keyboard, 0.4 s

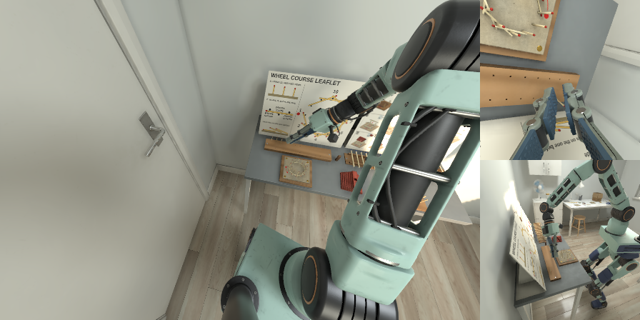R 231 550 464, -55 82 12, -80 -49 -33, 12. Camera 650, 0 84 54, 100 0 0

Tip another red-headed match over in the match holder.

> a3 f11 w27 i24 q29 j1
